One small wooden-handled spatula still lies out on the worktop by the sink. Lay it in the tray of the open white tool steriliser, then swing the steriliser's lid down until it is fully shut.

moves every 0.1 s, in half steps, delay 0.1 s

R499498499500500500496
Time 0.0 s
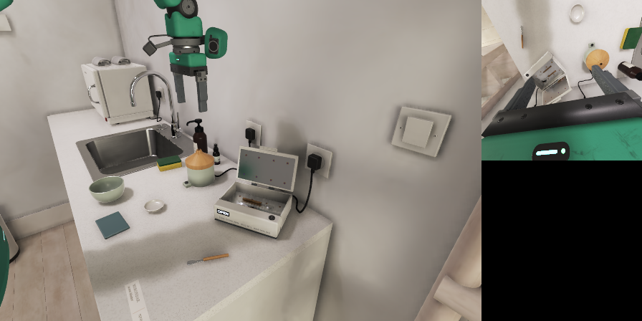C526 R471541412501600500439500579110e420467378

R501500493501502499500
R503502483504502496486
R505508466508504489500
R509520450511508483474
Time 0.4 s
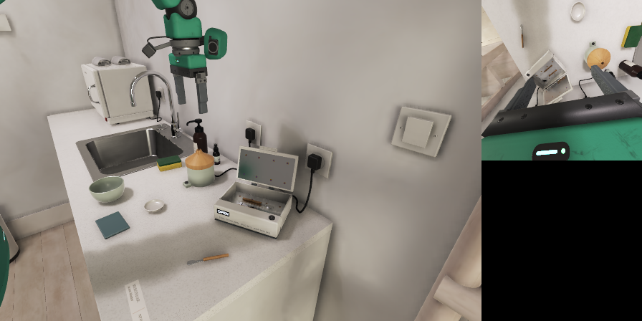C526 R471542410503600502440500580096e420467376

R512532439515510479500
R511544438515510476500
R511552438517512474486
R509562439518512473500
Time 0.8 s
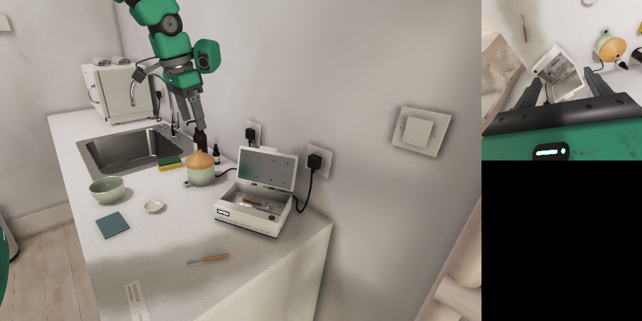C526 R474550397519597512445501584069e414464361

R512568439518512470486
R511576440518514467500
R513578440517514466486
R515580442515514467500
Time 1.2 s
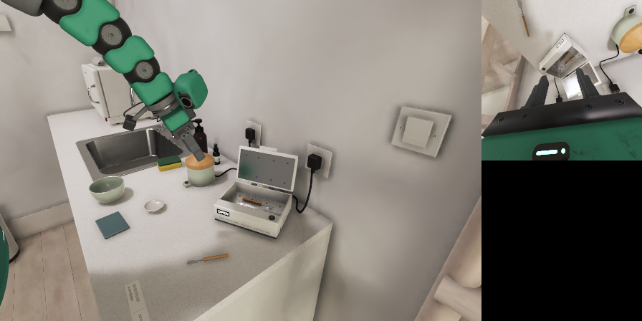C526 R477565385542588521454500589041e409467349

R514580446515514467489
R514586446514516469500
R515588445511516472497
R516588449507514479500e546584531
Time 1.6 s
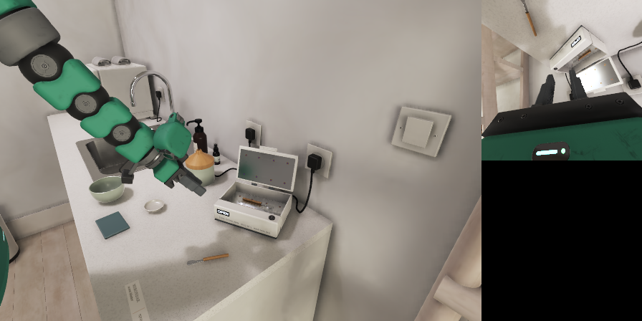C526 R480583374562574524463500593026e411479348

R516592452504514487500e553588532
R518590459501514496500
R517586466499512499500
R515574476499510499500
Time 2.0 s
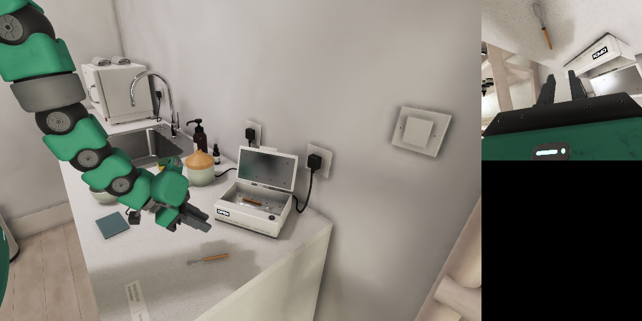C526 R484602364570569520473499596026e421496353

R515558484
R511538491500504500500
R508522497
R503508500
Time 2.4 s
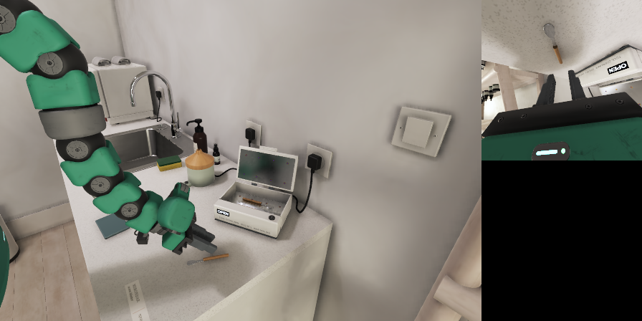C526 R486613361571568517476500597026e429508355

hold
hold
R500498500
hold
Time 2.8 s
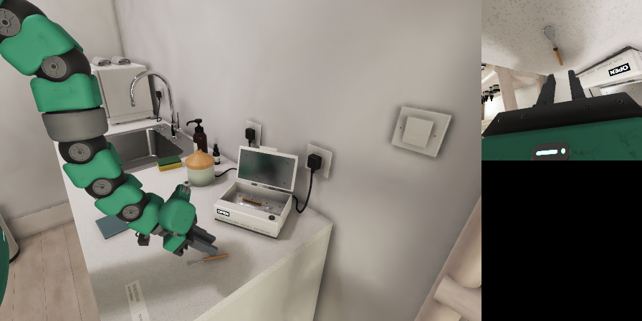C526 R487614361571568517477500597026e430509355

hold
hold
R500496500
hold
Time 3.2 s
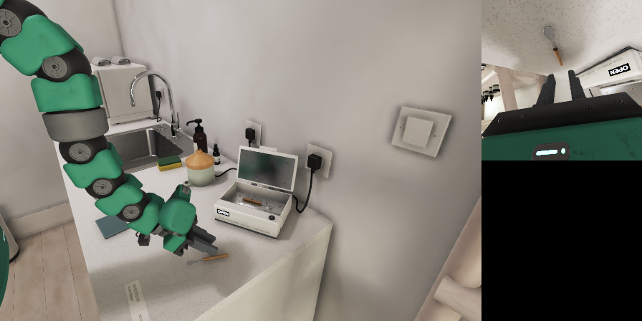C526 R487614361571568517477500597026e430510355

R499496499
hold
hold
R504508501
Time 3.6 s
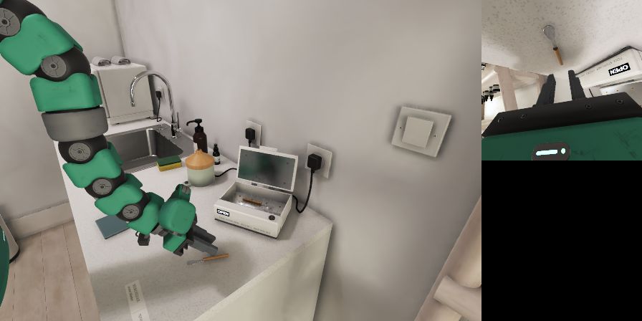C526 R487614361571568517477500597026e430509355

R511518503
R518528504
R518532504
R511528503
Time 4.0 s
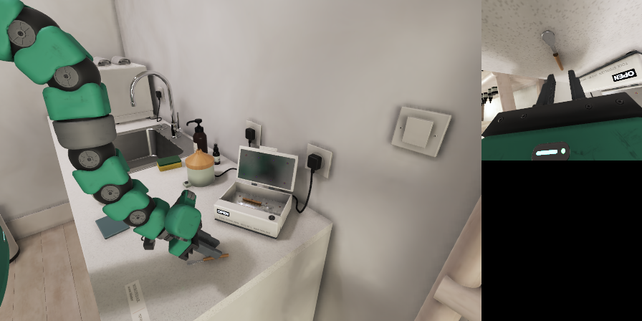C526 R490619362571569517477500597026e433513356

R503522500499502499500
R499510499
R497504500500500500500
hold
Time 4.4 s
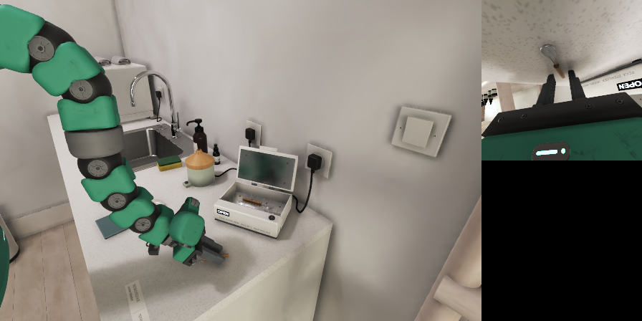C526 R491623362571568516477500597026e436518358

hold
hold
R499498499500500500474
hold
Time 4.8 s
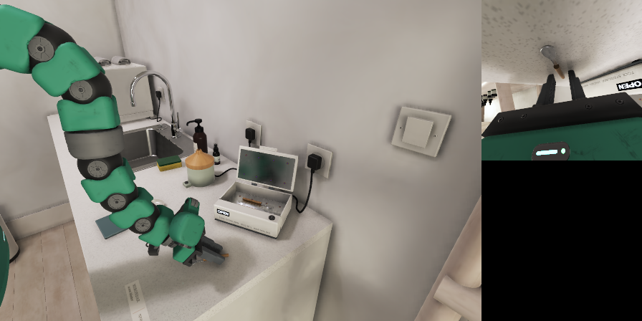C526 R491624362571568517477500597026e436519358

hold
hold
hold
hold
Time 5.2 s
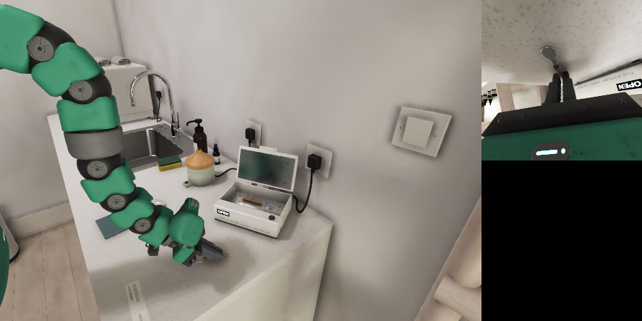C526 R490624362571568517477500597006e436519358

hold
R500488500500502500500
R501476504501506499500
R506458511501512496500
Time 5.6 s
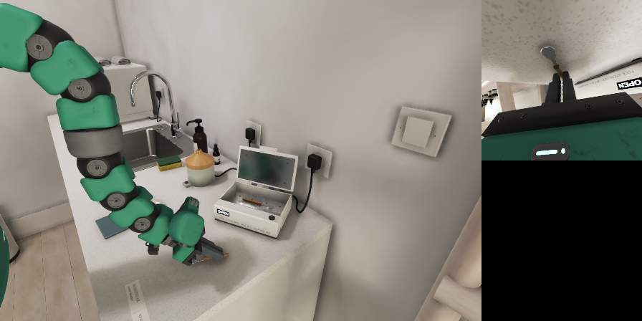C526 R491622362571568516478500598006e435518358

R513444518501516496500
R523432531501522496500
R532428539501526496500
R542432552501528496500
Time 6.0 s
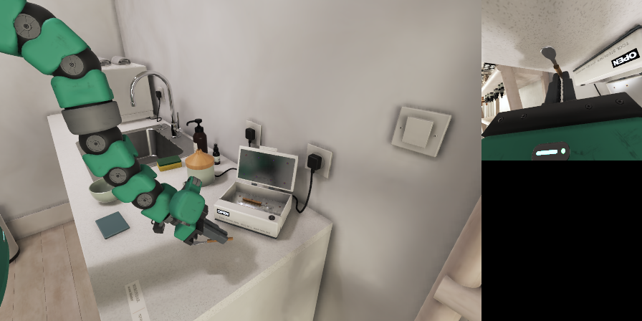C526 R494610367575566507491499600006e429510365

R547446557501528496500
R535466548501520499500e468506581
R519482529501510499500
R513490510503506500500
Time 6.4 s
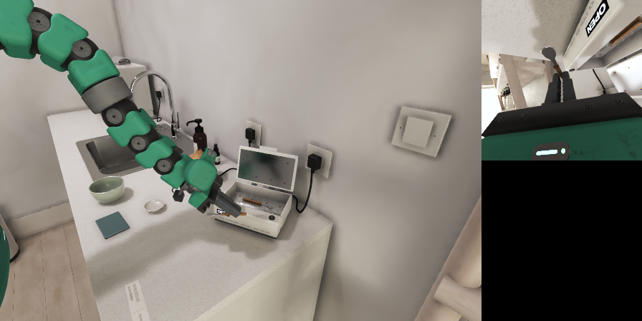C526 R502601378576565495508498600006e420507385

R513490513503506500500
R511490514500506500500
R511490511500506500500
R511490514
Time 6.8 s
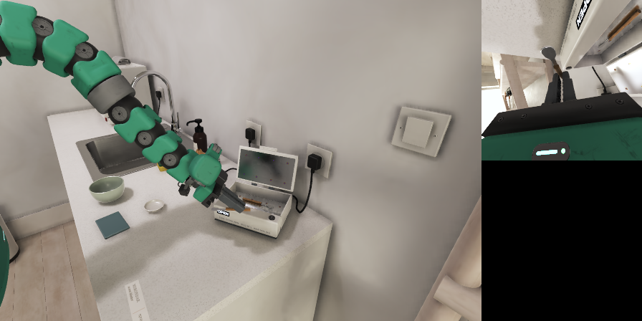C526 R505600381576565493512497599006e418509390

R517484520503504500500
R516482521503504500500
R507498513500506503500e475544509
R504508510500506503500
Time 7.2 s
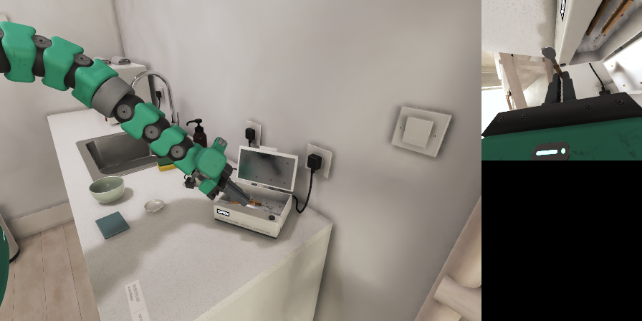C526 R507598385575565491515496599006e411516395

R506502508500504503500e514498500
R510494510501504501500e524484498
R510496510501506501500e517494497
R510496510e513502498
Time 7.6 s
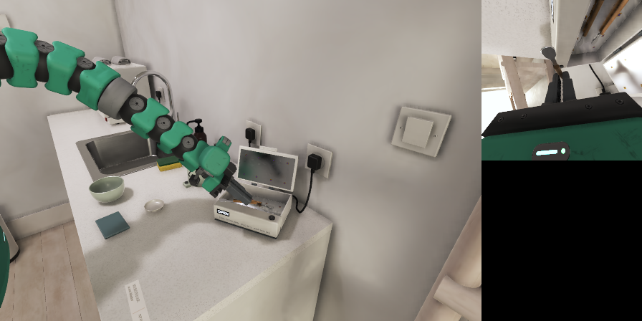C526 R509599387573567488519496598006e412518395

R509498511501504501500e514504497
R510496513501504501500e513504496
R510496513501504501500e513502496
R509498511501504501500e514498497
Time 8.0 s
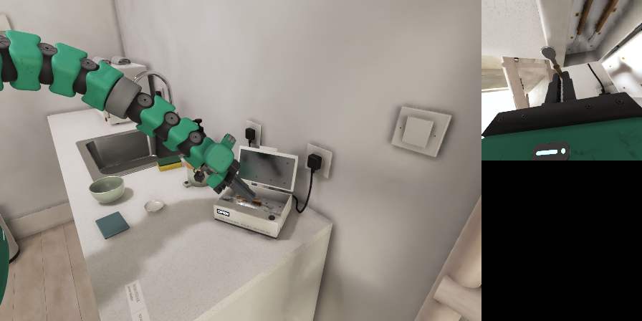C526 R511599389572568486523496597006e414519395

R509496514501504501500e517502497
R509494511500504500500e513500498
R516502518500508503500e528506491
R525512541503512506500e554514488
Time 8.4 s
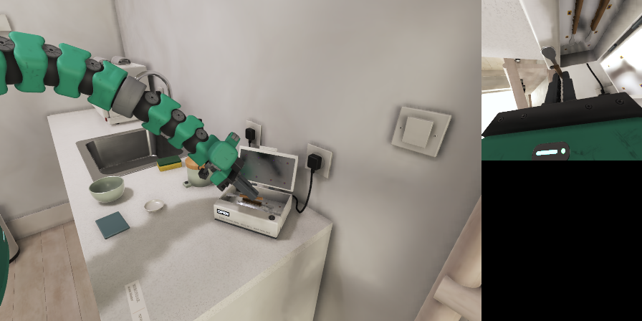C526 R513599392571569484526496596006e417519394

R533518546504514507500e568520482
R529520539504512507500e565520488
R520520525504510504500e549520495
R510516515e527516504
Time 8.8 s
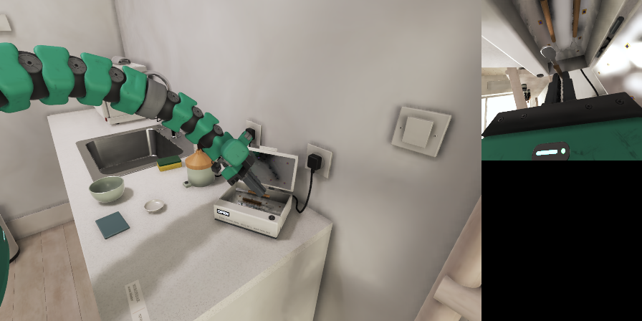C526 R519603401566572479536495593006e429522391

R504508507501502501500e514508503
R500502503e510502504
hold
hold
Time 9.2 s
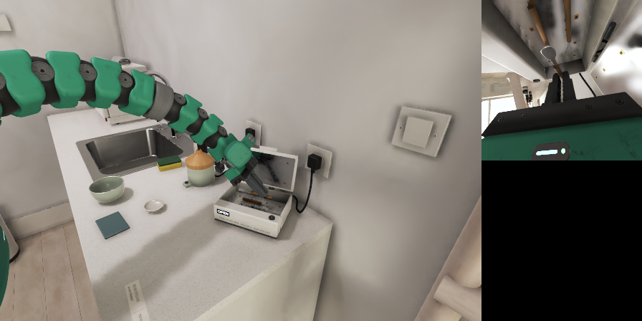C526 R521605403565573478538495593006e433524392

hold
hold
hold
hold
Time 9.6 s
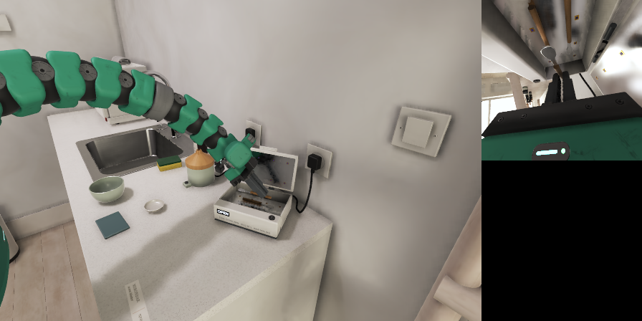C526 R520605403565573478537495593006e433524392

R497498500
hold
hold
R499496499
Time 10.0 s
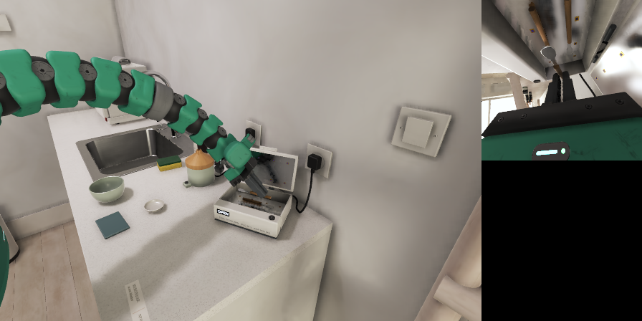C526 R520605403565573478537495593006e433524392

hold
R499504501
R499514504
R499528507e506518508
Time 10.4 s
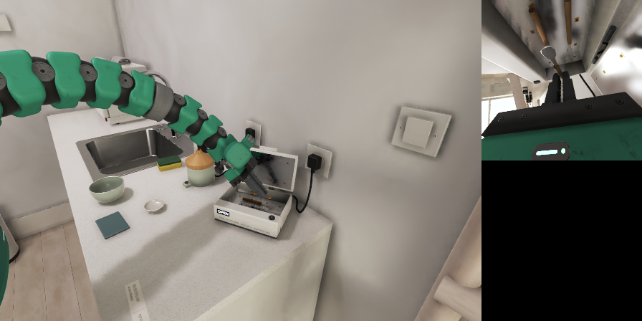C526 R520606403565573478537495593006e433524392

R500538508500498500500e511520514
R499540510e512520517
R499532504
R497520503
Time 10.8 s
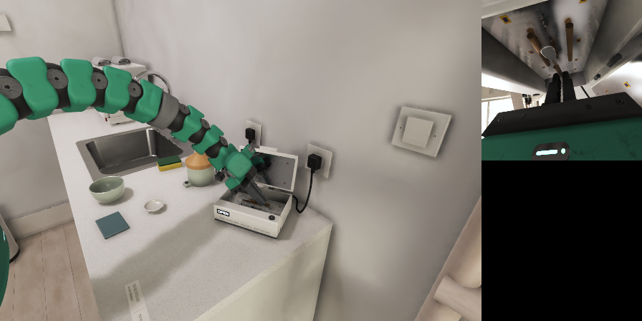C526 R520614405564573478537495593006e436529394

R500510500
R500504500
R499500499500500500510
R499498499500500500507
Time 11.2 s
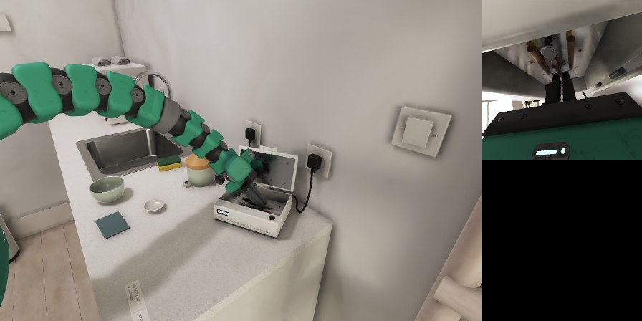C526 R520617405565573478537495593006e437532394

hold
hold
hold
hold
R499488499
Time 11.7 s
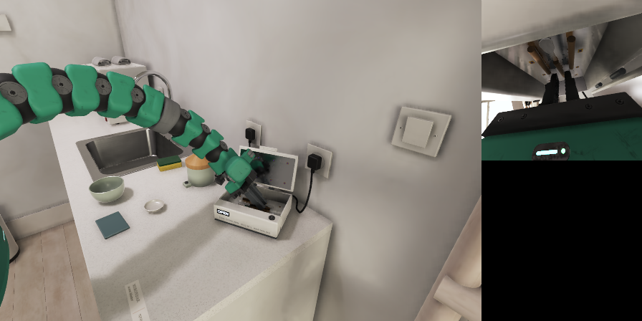C526 R520617405565573478537495593013e437532394

R500478500
R500458503500496500500
R501440507499492499496
R503418514499486499500
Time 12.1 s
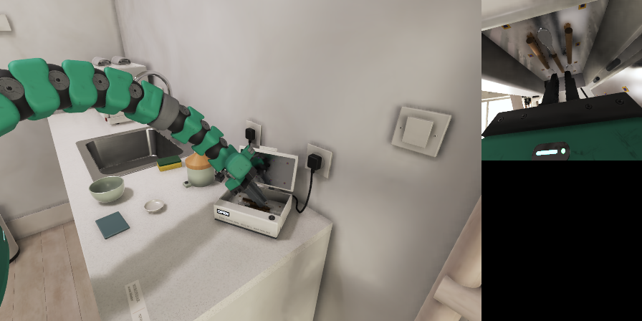C526 R520613405565573479536495593013e436528395

R506406523497478500494
R506402528496474501500
R507398532496472499495
R506400537497470500500
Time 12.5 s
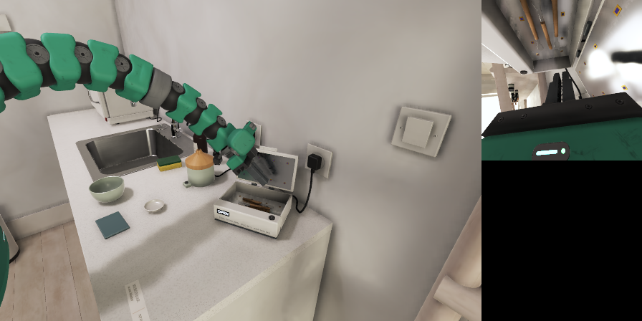C526 R522595410567573487522497598004e432514395

R508410541497468500500
R513428555497468500500
R518448568499466499500
R521474579499466499500
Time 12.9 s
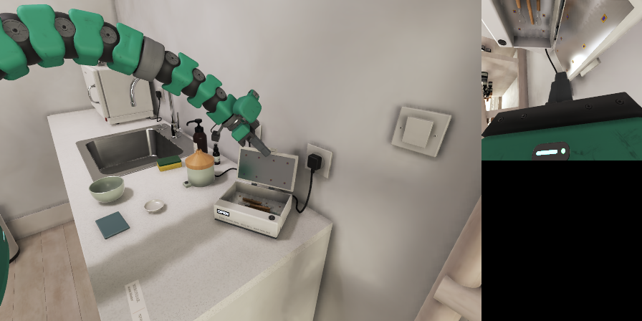C526 R524577419569573501499499600000e431500393

R519488583500468497500
R516512575501474499500
R515530556501480499500
R510536538501486499500
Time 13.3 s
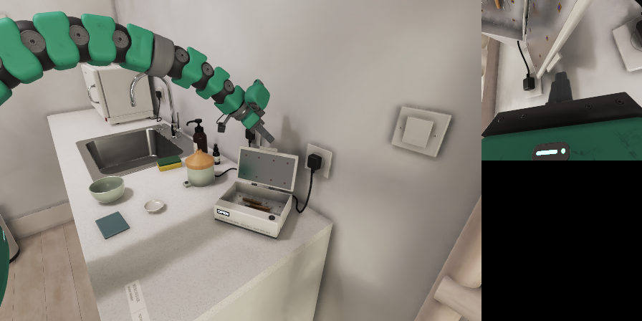C526 R528575435567572515477500597000e437503395

R504540518501492499500
R501536507
R500522503500498500500
R499506501
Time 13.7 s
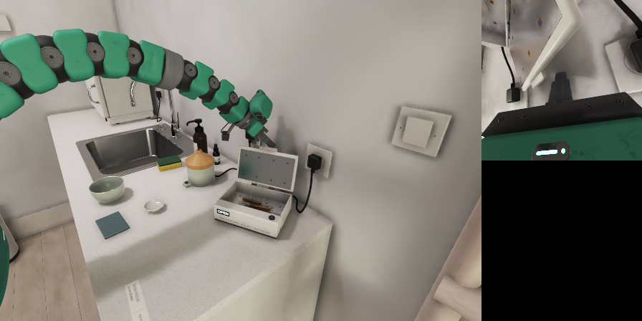C526 R530583441566572520471500596000e440510397

hold
hold
hold
hold
hold
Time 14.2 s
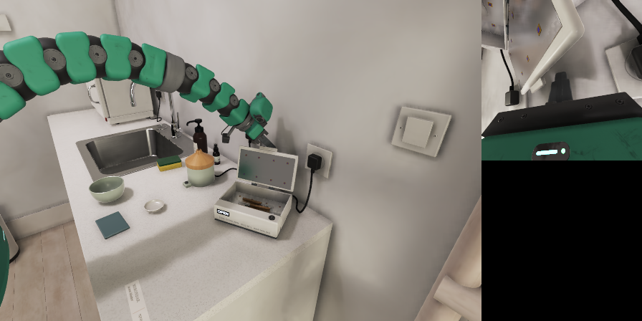C526 R530584441566572520470500595000e440511397

hold
R501496499
hold
R499496499
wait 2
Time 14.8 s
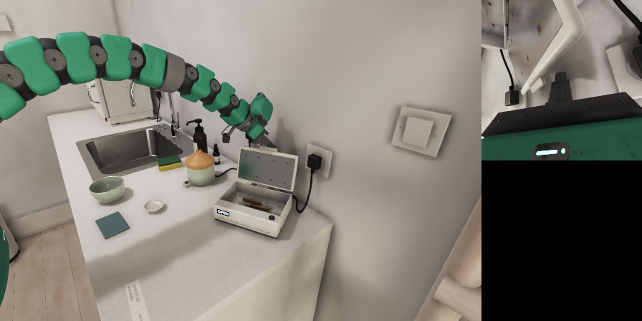C526 R530584441566572520470500595000e441511397

R496496493
R493492485
R486486472
R481482462
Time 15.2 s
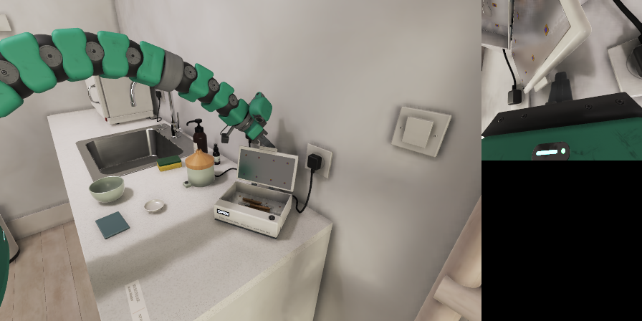C526 R529583439566572520470500595000e440509396

R474480447501500499500
R467480431
R465486424501500496500
R464496423501500496500
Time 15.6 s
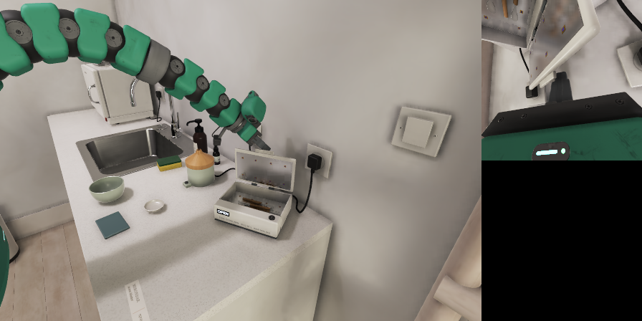C526 R523580427567571521470500595000e435501391

R464512420500500497500
R465524424501500496500
R469536431500500494500
R471546435501500496500
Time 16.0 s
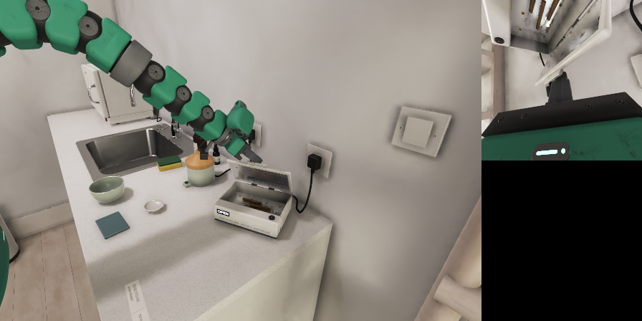C526 R516583411570568522470500595000e428497383

R474556444501500496500
R480556455501500496500
R485552469500500497500
R491542480500500497500
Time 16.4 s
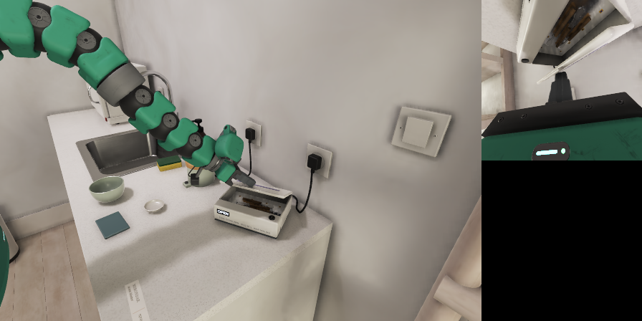C526 R511595400572565523469500595000e426504382

R494534486
R494524492
R496518496
R497514497
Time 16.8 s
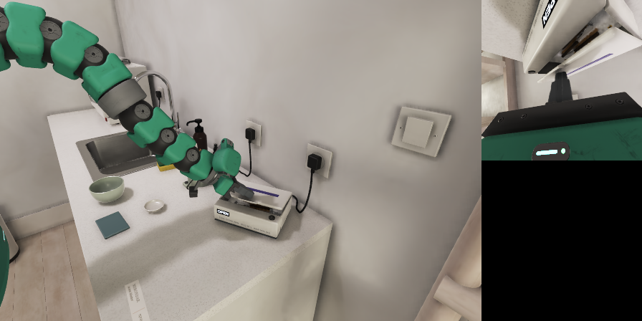C526 R510602398573564523470500595000e426510384

R497510497
R497506497
R499502499
R501502499
